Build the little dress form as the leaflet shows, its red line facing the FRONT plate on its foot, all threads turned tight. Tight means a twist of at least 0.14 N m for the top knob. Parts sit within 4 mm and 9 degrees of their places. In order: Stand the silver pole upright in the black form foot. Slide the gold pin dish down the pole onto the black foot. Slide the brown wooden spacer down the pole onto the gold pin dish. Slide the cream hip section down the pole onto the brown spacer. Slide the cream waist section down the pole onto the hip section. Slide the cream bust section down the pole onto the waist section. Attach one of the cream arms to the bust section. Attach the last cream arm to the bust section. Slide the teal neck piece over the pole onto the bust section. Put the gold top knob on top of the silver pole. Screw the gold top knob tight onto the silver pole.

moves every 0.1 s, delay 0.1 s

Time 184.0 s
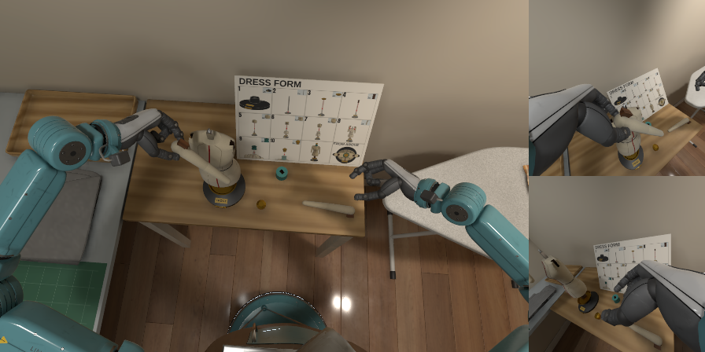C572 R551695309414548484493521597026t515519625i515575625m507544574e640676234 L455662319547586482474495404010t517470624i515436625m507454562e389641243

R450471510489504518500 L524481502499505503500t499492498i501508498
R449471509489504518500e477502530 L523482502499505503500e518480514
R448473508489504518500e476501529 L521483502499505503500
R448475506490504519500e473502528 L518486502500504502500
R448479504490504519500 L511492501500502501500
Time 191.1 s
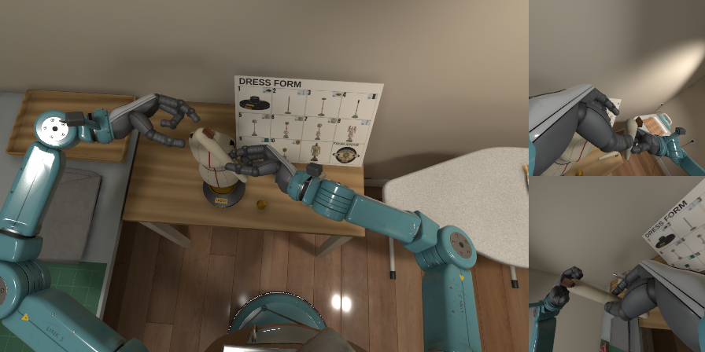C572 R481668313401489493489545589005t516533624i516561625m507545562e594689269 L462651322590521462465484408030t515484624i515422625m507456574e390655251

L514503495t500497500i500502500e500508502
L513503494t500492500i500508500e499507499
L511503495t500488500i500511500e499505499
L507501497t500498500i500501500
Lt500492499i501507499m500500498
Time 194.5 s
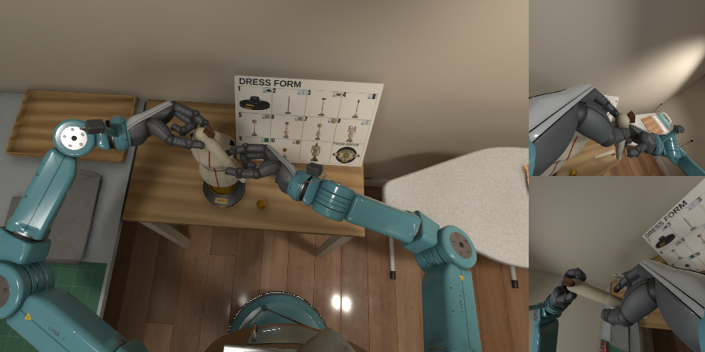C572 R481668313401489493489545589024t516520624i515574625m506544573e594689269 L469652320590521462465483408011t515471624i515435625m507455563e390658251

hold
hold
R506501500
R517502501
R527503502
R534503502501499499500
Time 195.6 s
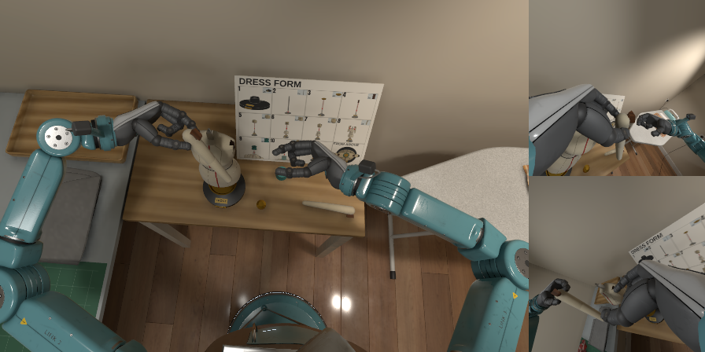C572 R510669313401507489492538592024t516519624i515574625m506543574e618677261 L460654320588531464467484407011t515471624i515435625m507455563e389657249

R561488493510495480500 L453518512509498517500
R561487492511494481500 L458525519509498518500
R560486492511494481500t499500500 L466530525509497519500
R560485491510495480500 L477534530509497519500
R559485490510495480500 L487537532510498519500
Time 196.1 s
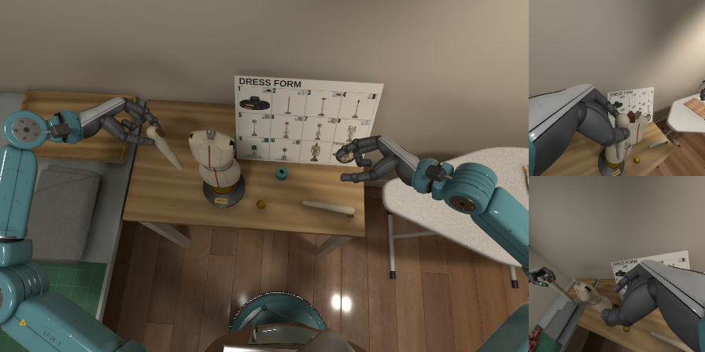C572 R542663309411543486495522597024t515519624i515574625m506543574e635665245 L438667329575562475476491403011t515471624i515435625m507455563e389657249

R559484490510495480500e516485473 L499534528509498519500
R559485490510495480500 L510526518508497517500e503496504
R557485490510495481500 L518517508506498512500
R552486490509496483500 L521510501504499506500
R542489492507497486500 L517505498
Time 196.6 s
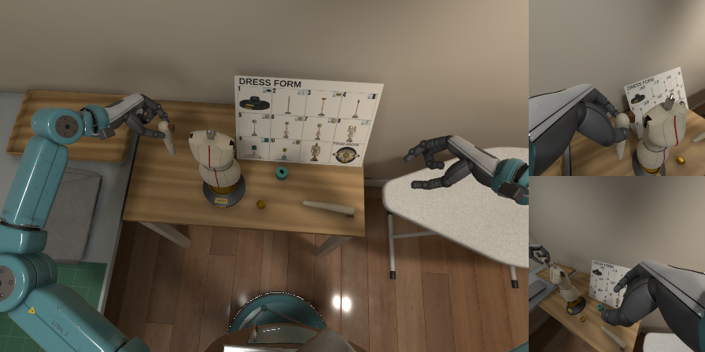C572 R574657303432573490492506600024t515519624i515574625m506543574e642658232 L440682340555582487480498402010t515471624i515435625m507455563e392656253

R530493494505497489500
R518495497503498493500
R508498499 L500500500
hold
hold
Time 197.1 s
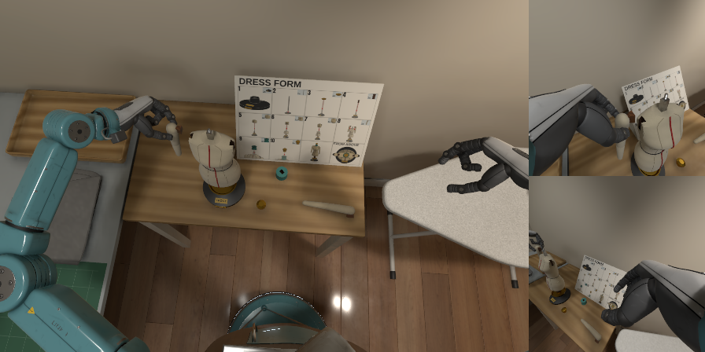C572 R586654301443582494490501599024t515519624i515574625m506543574e644657227 L443683339555583488481498402010t515471624i515435625m507455563e392656253

L500500500
hold
hold
hold
R499500501
R499500501501500500500
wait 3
L502500500t501480493
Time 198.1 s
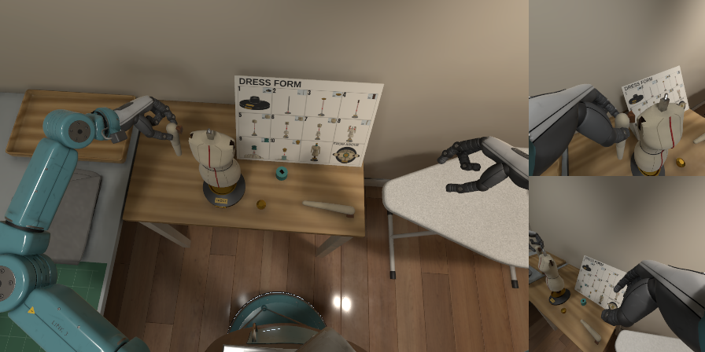C572 R585654301443582494490500599024t515519624i515574625m506543574e644657227 L443683339555583488481498402010t515471624i515435625m507455563e392656253

L504501500500501501500
L506501499
L506501499500501501500
L505501499
L505501499500501501500
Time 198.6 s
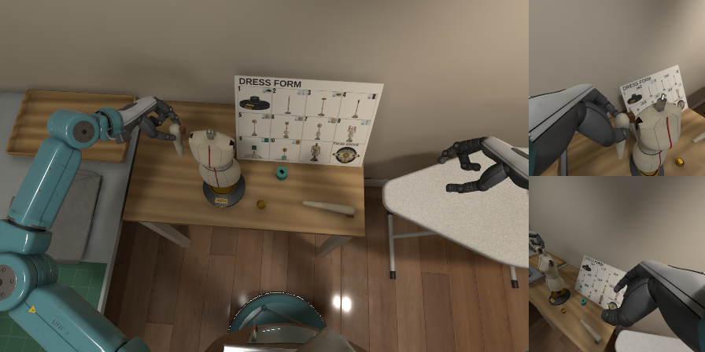C572 R585654301443582494490500599024t515519624i515574625m506543574e644657227 L445683339554583487480498402010t515470624i515435625m507455563e392656254

L505501499
L506500499500501501500
L506500499
L505501499500500502500
L503502499
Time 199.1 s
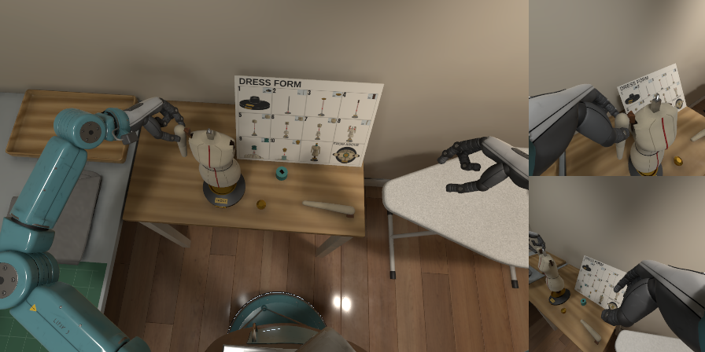C572 R585654301443582494490500599024t515519624i515574625m506543574e644657227 L448684338552584487478498402010t515470624i515435625m507455563e393656254

L502503500
L501505500500501500500
L501506500
L500505500
L499505500
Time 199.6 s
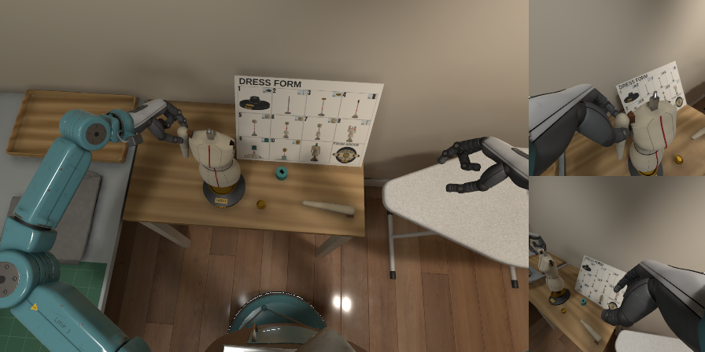C572 R585654301443582494490500599024t515519624i515574625m506543574e644657227 L449686338551585486478498403010t515470624i515435625m507455563e393656255

L499505500
L499505500
L499505500
L499506500
L499506500
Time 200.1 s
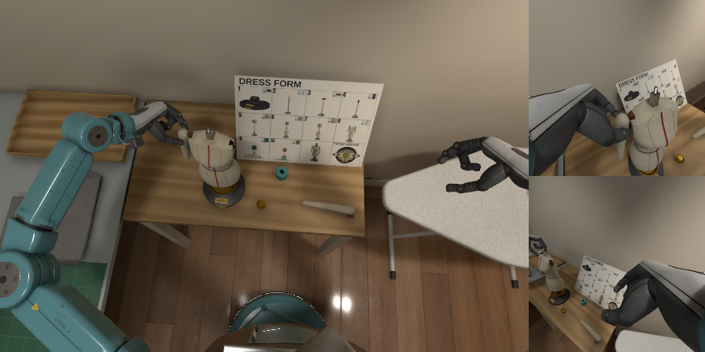C572 R585654301443582494490500599024t515519624i515574625m506543574e644657227 L449688338551585486478498403010t515470624i515435625m507455563e393657254

L498505500
L499505500
L499505500
L500505499
L500505500
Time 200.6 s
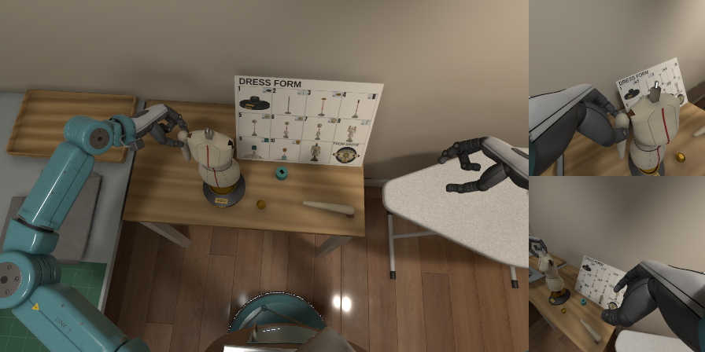C572 R585654301443582494490500599024t515519624i515574625m506543574e644657227 L448691338551585486478498403010t515470624i515435625m507455563e392659254

hold
L500501500
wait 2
L500500500
Lt501490497i502510497
Lt501500500i500501500
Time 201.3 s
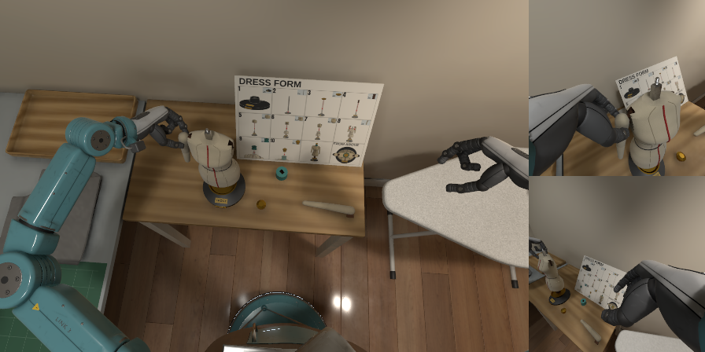C572 R585654301443582494490500599024t515519624i515574625m506543574e644657227 L448693338551585486478498403010t515470624i515435625m507455563e392659254

Lt500501500i500499500
Lt500501500i500498500
Lt500501500i500498500
Lt500502500i500498500
Lt500507500i500494500m500501504
